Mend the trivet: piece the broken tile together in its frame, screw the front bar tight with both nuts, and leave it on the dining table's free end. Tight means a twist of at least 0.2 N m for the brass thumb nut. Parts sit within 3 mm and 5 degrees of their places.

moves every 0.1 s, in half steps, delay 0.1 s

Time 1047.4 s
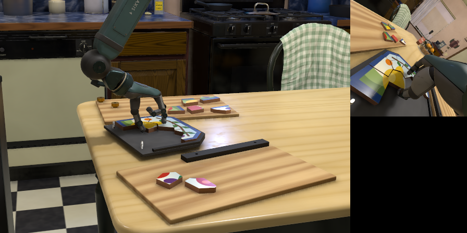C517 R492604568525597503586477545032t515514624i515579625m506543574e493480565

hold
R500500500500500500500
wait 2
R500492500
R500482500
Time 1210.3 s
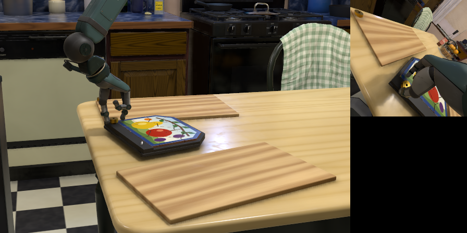C517 R464602577500600500578500563022t514520625i515569625m507543574e481476586

R478500464502506500500
R515500468502516500500t499500500
R524500465500522500500
R520500460500520500500i500495500
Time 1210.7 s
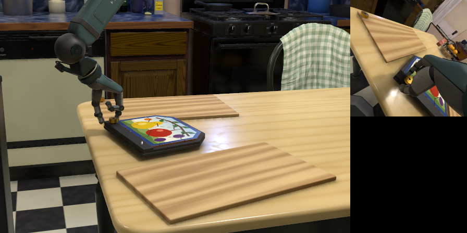C517 R462602571500600501582499558018t516526624i515573626m507543574e485479580

R533500486498512500500i500494500
R547500523500502500500t500499500i500497500
R522500534500492500500i500500499
R485500530500484500500i500501500
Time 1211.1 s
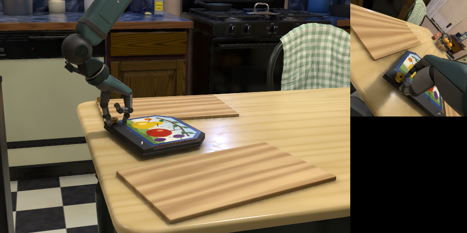C517 R469602570500600501585499553017t515524624i515568626m507543574e487475578

R476498535500482500500
R480498538500482500500t505503500
R467500512500488500500t506506500
R455500477t505509499
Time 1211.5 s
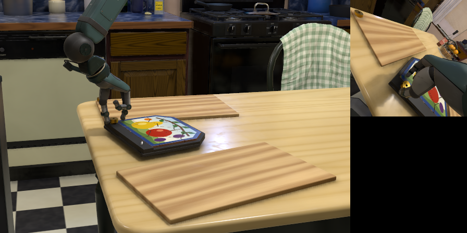C517 R464602577500600500578500563022t514519625i515569626m507543574e481476586

R478500464500506500500t501504500
R515500470500516500500t499500500
R524502465500522500500
R520500460500522500500i499495499
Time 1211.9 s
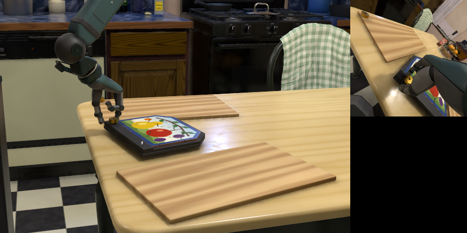C517 R462602571500600500581500558018t516525625i515573626m507543574e485479580

R533500486i499494499
R547500523500502500500i500497499
R522500536500492500500
R485500530500484500500i500501500
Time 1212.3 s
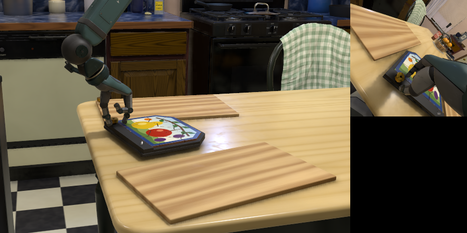C517 R469602570500600500585500553017t515524625i515568625m507543574e487475578

R476498533500482500500
R480498538500482500500t505504500
R469500512500488500500t506506499
R455500479t505508499
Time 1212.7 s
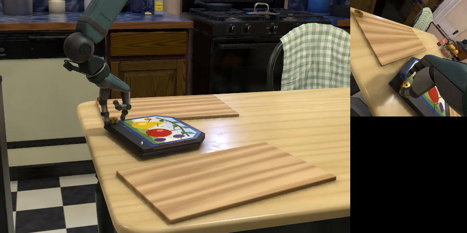C517 R464602577500600500578500563022t514519625i515569625m507543574e481476586

R478500464500506500500t502504499
R515500468500516500500t499500500
R524500465500522500500
R518500460500522500500i500495500
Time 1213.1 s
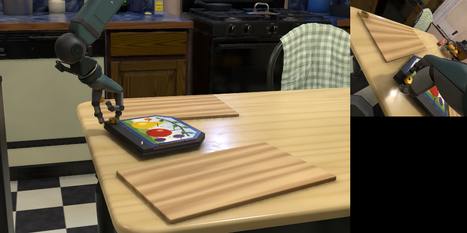C517 R462602570500600500581500558018t516525624i515573626m507543574e485479580

R531500486i500494499
R547500523500502500500i500497500
R522500536500492500500i500499500
R485500530500484500500i500501500
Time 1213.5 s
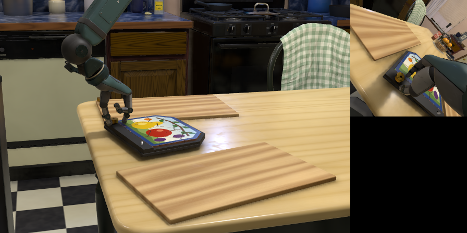C517 R469602570500600501585500553016t515524624i515568625m507543574e487475578

R476500533500482500500
R480500538500482500500t506502500
R469500514500488500500t507505500
R455500479t505508499
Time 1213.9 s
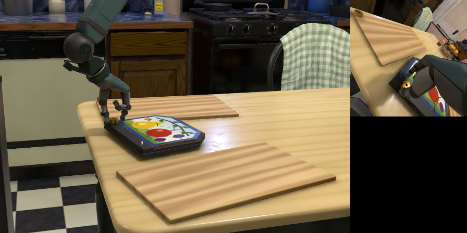C517 R464602577500600500578500563022t514519625i515569625m507543574e481476586

R478500464500506500500t502504500
R515500468500516500500t499501500
R524500465500522500500t498499500
R518500460500522500500i499495499
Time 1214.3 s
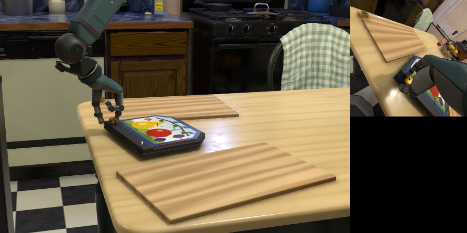C517 R462602570500600500581500558018t516525624i515573626m507543574e485479580

R531500486
R551500522i500497500
R541500526i500499500
R517498510i501500500
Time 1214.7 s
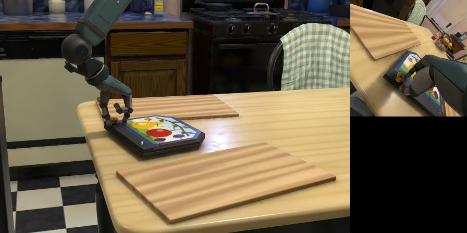C517 R469602570500600501586500552017t515524624i515569625m507543574e488475577

R502498500500500500500
Ri500501500
hold
hold
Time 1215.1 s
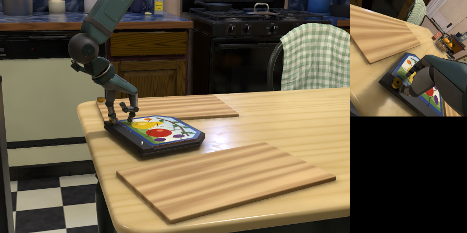C517 R470602570500600500585500552017t515524624i515569625m507543574e488474577

R483500508500492500500
R466500520500484500500
R470500534500480500500
R480500538500482500500t506501501
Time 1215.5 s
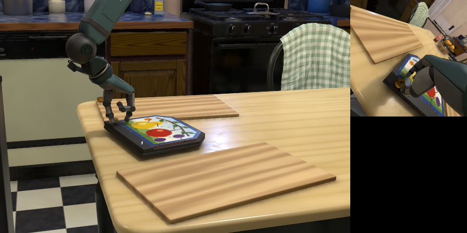C517 R466602573500600500581500558020t510522624i515569625m507543574e483475583

R469500512502488500500t508505500
R457500479t506507500
R480500466500506500500t502504499
R517500470500516500500t499501500
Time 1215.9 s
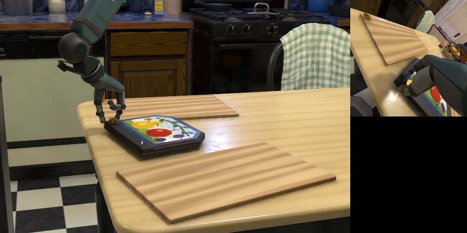C517 R459602573500600500577500563017t518525625i515570625m507543574e481479585

R524500465500522500500t498499500
R518500460500522502500t498499500i500495500
R531500486i500494500
R547500523500502500500i500497500
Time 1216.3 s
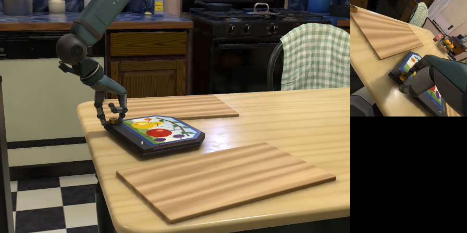C517 R464602566499600500586500552017t516525624i515570626m507543574e487478576

R522500534500492498500i499500500
R483500526500484500500i500501500
R473500529500482500500
R482500534500484500500t504502500
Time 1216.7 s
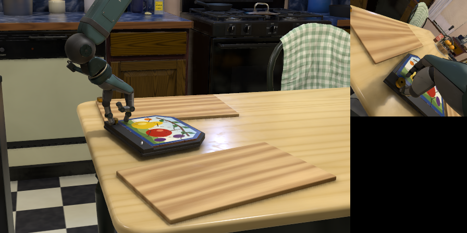C517 R466602572500600500582500558019t512522624i515569626m507543574e484476582

R473500511500490500500t505504500
R462498482
R483500472500506500500
R515500474500514500500t500501500
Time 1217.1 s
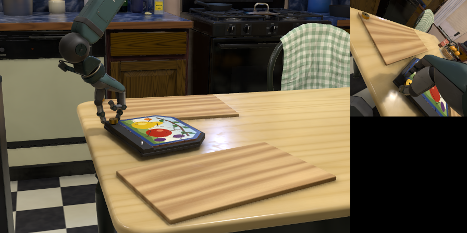C517 R460602573500600500578500562017t516525625i515570626m507543574e482478584

R521500469500518500500t499500500
R514500464500518500500i499497499
R527500489i499496499
R541500522500502500500
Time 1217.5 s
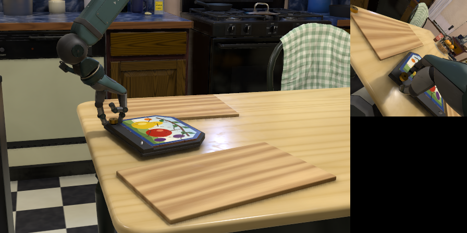C517 R464602567500600500585500553017t516525624i515570625m507543574e487478577

R519500530500492500500i500499500
R485500524500486500500
R479500529500484500500
R486500534500484500500
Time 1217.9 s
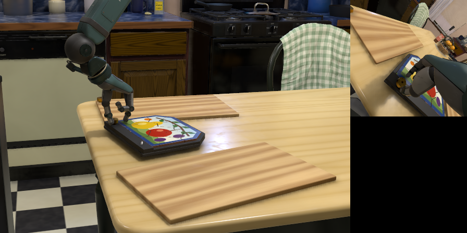C517 R465602573500600500581500558019t511522625i515569625m507543574e484476583

R473500511500490500500t505504499
R462500480t505506499
R482500470500506500500t502504499
R515500474500514500500t499500500
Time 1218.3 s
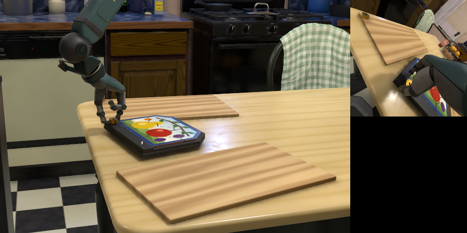C517 R460602573500600500578500563017t517525624i515570625m507543574e482478584

R521500469500518500500i500498500
R514500464500518500500
R527500489i500496499
R541500522500502500500
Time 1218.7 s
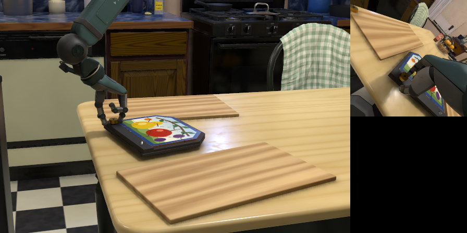C517 R464602567500600500585500553017t515525624i515570626m507543574e487478577

R519498530500494500500i500499500
R485498524500486500500i500501500
R477500529500484500500
R486500534500484500500t504503500
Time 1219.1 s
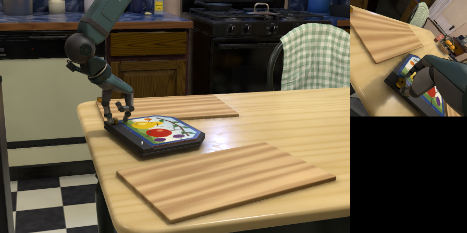C517 R465602573500600500581500558019t513522624i515569625m507543574e484476583

R475500511500490500500
R462500480t503506500
R482500470502506500500t501503500
R515500474502514500500t499500500
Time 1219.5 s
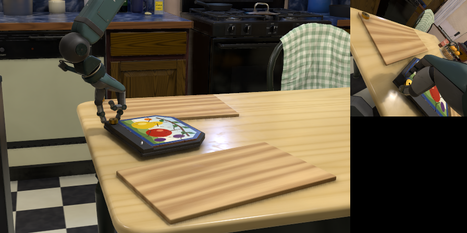C517 R460602573500600500578500562017t516525624i515570625m507543574e482478584

R521500469500518500500
R514500464500516500500i500497500
R527500489500510500500i500496500
R541500522500502500500
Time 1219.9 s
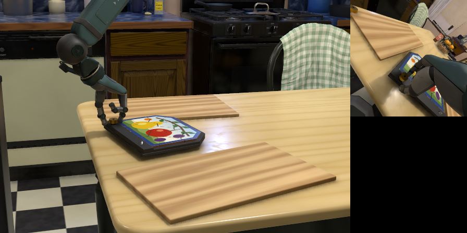C517 R464602567500600500585500553017t515524624i515570625m507543574e487478577

R518500530498492500500i500499500
R485500524498486500500i500501500
R479498529500484500500
R486500534502486500500t503503500
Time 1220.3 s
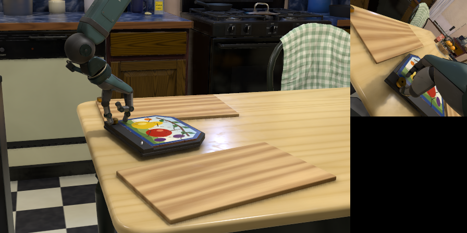C517 R465602573500600500581500558019t513522625i515569625m507543574e484475583

R475500511502490500500t504505500
R462500480500496500500t503506499
R482500470500506500500t501503499
R515500474500514500500t499500500
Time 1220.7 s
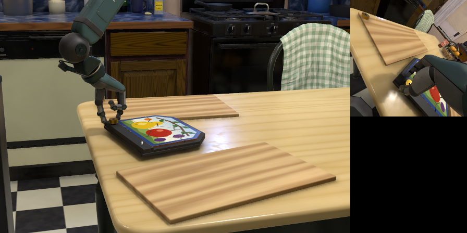C517 R460602573500600500578500563016t516525624i515570626m507543574e482478584

R521500469500518500500t499499500
R514500464500518500500i499496499
R527500489
R544500519i500497500
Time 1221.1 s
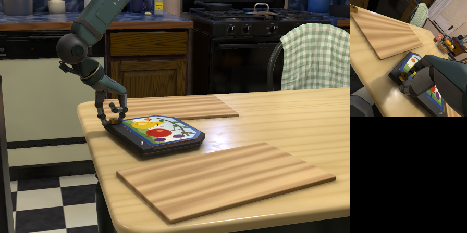C517 R464602567500600500585500553017t515525624i515570625m507543574e487478577

R535500524i501500500
hold
hold
R502498500
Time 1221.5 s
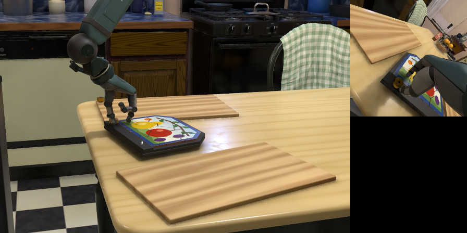C517 R469602571500600500585500553018t514523624i516569625m507543574e487475577

R498500502i499500500
R483500506500494500500
R469500514500488500500t502502500
R475500527500484500500
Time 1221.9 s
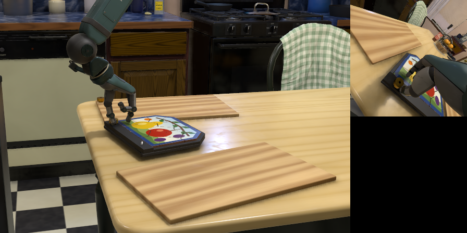C517 R467602571500600500583500556017t511524624i515569625m507543574e485476580

R484500536500484500500t507502500
R475500511500490500500t506504500
R462500480t505507499
R482500470500506500500t500503500
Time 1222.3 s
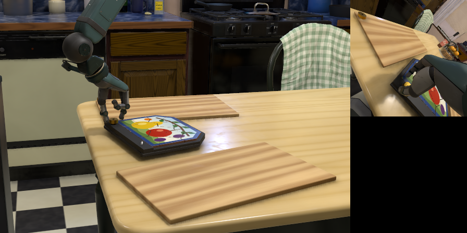C517 R462602575500600500578500563017t517524624i515569625m507543574e481478585

R515500476500514500500t498500500
R521500469500518500500t498499500
R514500464500518500500
R527500489t499499500i500496500
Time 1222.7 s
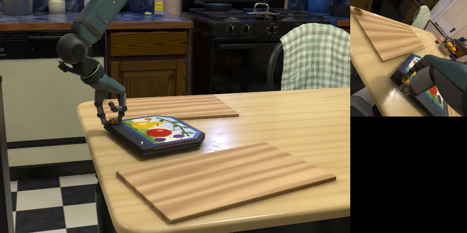C517 R463602569500600501583500555018t516525624i515572625m507543574e486479578

R543500521
R519500530498494500500i500499500
R485500524498486500500
R477500529500484500500i500501500
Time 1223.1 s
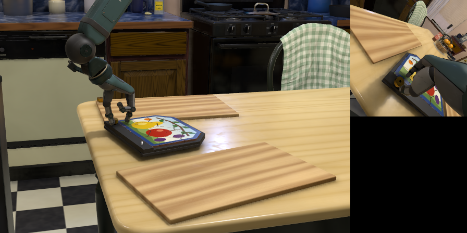C517 R467602572500600500583500556018t512523624i515569625m507543574e485476580

R484500534500484500500t504502500
R475500511500490500500t504504500
R462498480t503506500
R482500470502506500500
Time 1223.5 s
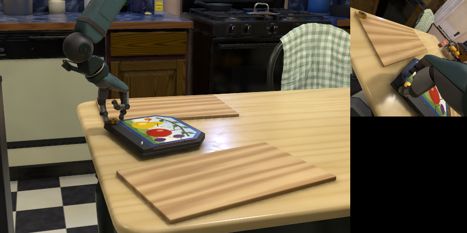C517 R462602575500600500578500563018t516523625i515569625m507543574e481478585

R515500474502514500500t499500500
R521500469500518500500i500498500
R514500464500518500500i500496499
R527500489i500496499
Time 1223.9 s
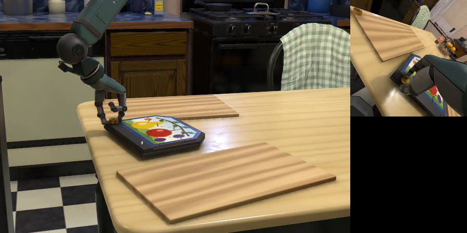C517 R463602569500600500584500555018t515525625i515572626m507543574e486479578

R545500521
R535500524
R515500510i500500501
hold
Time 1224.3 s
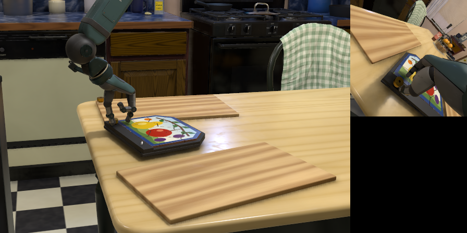C517 R469602571500600500585500553019t514522625i515569625m507543574e487475577

R502500500500500500500t502503499
Rt502504499
R500500500i500500499
R493498495t502504499
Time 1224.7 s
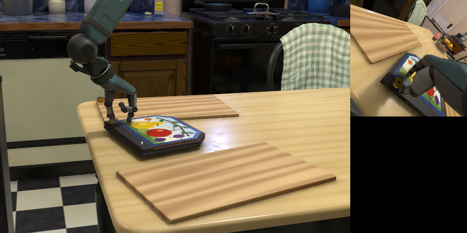C517 R469602571500600500585500553019t514522624i515569626m507543574e487475577

R487498489t502505500
R483500490t502504500
R483500496502500500500t501501500
R484500504504498500500t500498500
